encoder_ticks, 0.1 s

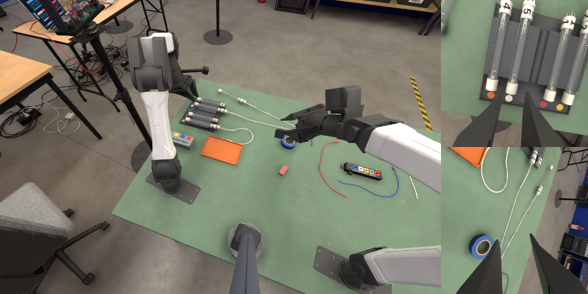R joints 40 -2 115 21 86 82, 355 18 958, 51 52 -69, 43 54 73, 42. L joints -30 35 76 75 75 68, 433 418 862, 4 -27 -96, -99 -14 0, 29. Camera -97 31 1433, 50 25 -83, 44 -90 0
2501,2026,3356,2282,3026,2985,42,1709,2451,2910,2901,2905,2818,29

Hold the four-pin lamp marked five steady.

2541,2104,3274,2282,3029,3062,42,1709,2451,2909,2901,2905,2817,29
